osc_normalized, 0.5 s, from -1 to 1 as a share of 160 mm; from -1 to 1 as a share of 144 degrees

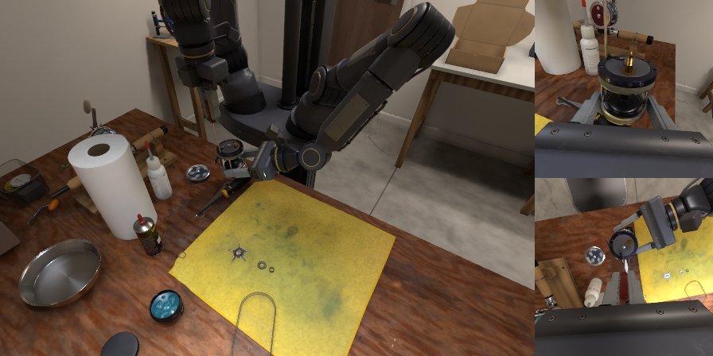R 446 76 241, -2 8 -100, 9 99 8, 11. L 412 99 72, 30 -89 -34, -95 -32 0, 69. Base. Camera 863 514 594, -60 -41 -69, -56 83 0

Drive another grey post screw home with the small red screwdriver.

[0.015, 0.015, 0.000, -0.011, 0.035, -0.445, 1.00, 0.000, 0.000, 0.000, 0.000, 0.000, 0.000, -0.08, 0.000, 0.000, 0.000]
